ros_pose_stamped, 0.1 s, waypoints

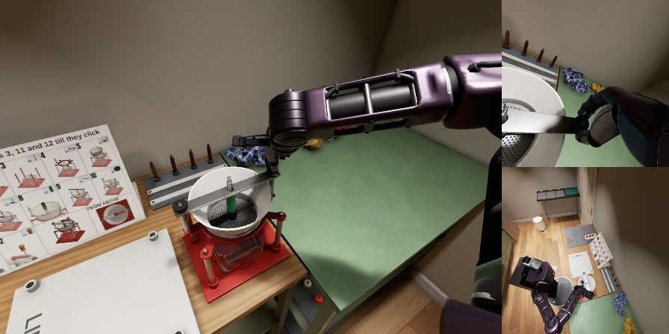R 499 -161 255, 0 0 -100, 97 -26 0, 23, tips 7 21 104, 21 54 105, 6 59 106, -8 34 51, -18 33 46. Base. Head -14 41. Camera 133 -22 594, 73 -18 -66, -24 -97 0
pose: {position: {x: 0.4987, y: -0.1610, z: 0.2552}, orientation: {x: -0.792, y: -0.610, z: 0.000, w: 0.001}}
gripper: {position: 0.0227}
thumb: {thumb_x: 0.0068, thumb_y: 0.0210, thumb_z: 0.1042}
index: {index_x: 0.0209, index_y: 0.0540, index_z: 0.1052}
middle: {middle_x: 0.0057, middle_y: 0.0586, middle_z: 0.1063}
ring: {ring_x: -0.0079, ring_y: 0.0336, ring_z: 0.0513}
little: {little_x: -0.0176, little_y: 0.0328, little_z: 0.0465}
base: {forward: 0.0000, left: 0.0000, turn_left: 0.000}
head: {pan: -0.244, tilt: 0.715}

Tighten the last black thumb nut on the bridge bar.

pose: {position: {x: 0.4993, y: -0.1626, z: 0.2548}, orientation: {x: -0.790, y: -0.613, z: -0.002, w: -0.001}}
gripper: {position: 0.0404}
thumb: {thumb_x: 0.0110, thumb_y: 0.0129, thumb_z: 0.1042}
index: {index_x: 0.0204, index_y: 0.0674, index_z: 0.1052}
middle: {middle_x: 0.0054, middle_y: 0.0657, middle_z: 0.1052}
ring: {ring_x: -0.0079, ring_y: 0.0336, ring_z: 0.0540}
little: {little_x: -0.0176, little_y: 0.0327, little_z: 0.0475}
base: {forward: -0.0001, left: 0.0000, turn_left: 0.000}
head: {pan: -0.233, tilt: 0.713}
